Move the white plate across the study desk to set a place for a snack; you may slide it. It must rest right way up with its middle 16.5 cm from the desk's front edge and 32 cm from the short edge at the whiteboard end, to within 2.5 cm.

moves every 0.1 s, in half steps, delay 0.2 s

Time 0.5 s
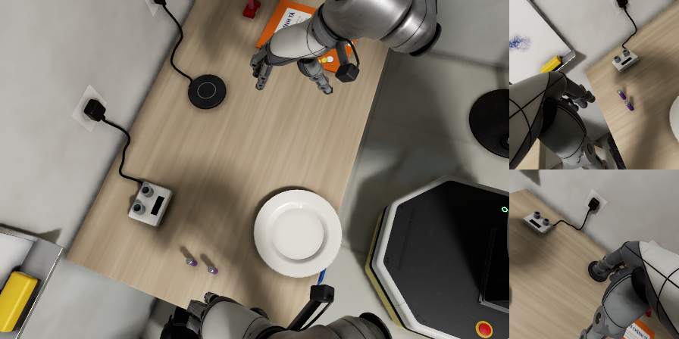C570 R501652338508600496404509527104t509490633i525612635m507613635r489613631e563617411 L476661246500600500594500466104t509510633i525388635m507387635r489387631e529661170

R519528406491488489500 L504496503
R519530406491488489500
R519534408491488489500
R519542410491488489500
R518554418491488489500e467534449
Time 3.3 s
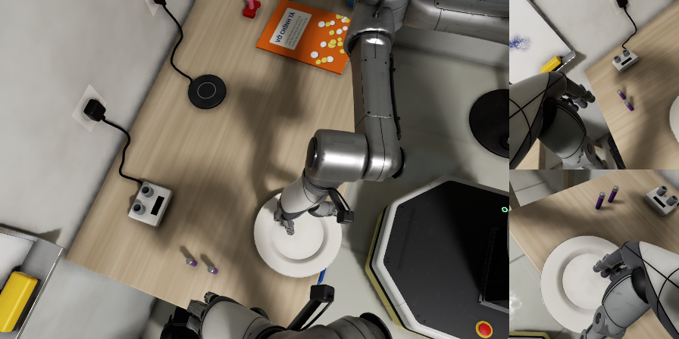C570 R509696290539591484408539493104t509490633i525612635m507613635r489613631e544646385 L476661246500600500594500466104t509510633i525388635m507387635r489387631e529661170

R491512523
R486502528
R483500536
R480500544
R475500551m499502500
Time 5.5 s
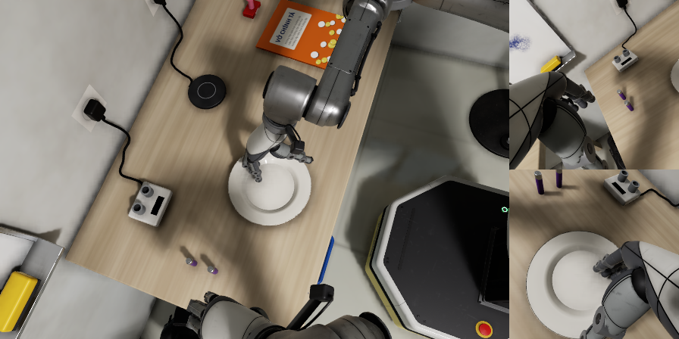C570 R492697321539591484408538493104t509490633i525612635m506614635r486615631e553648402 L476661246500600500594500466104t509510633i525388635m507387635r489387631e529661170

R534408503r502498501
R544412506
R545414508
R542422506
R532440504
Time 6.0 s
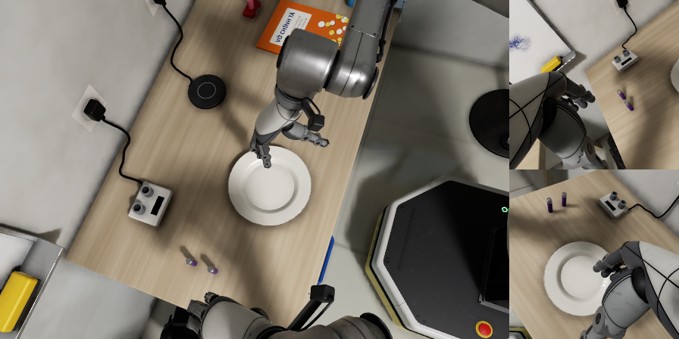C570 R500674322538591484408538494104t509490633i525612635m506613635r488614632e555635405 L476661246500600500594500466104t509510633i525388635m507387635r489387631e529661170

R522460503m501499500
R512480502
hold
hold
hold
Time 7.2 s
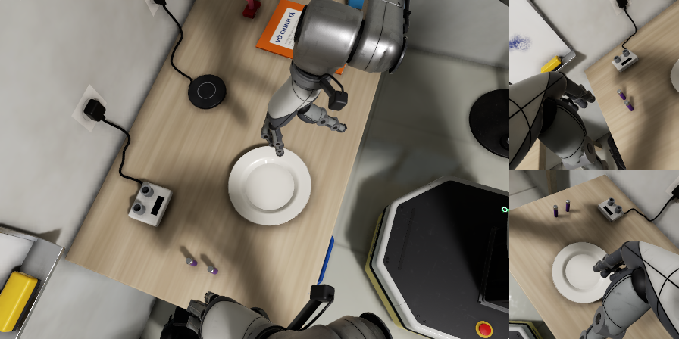C570 R506663323539591484408538493104t509490633i525612635m507613635r488614632e557627407 L476661246500600500594500466104t509510633i525388635m507387635r489387631e529661170

done
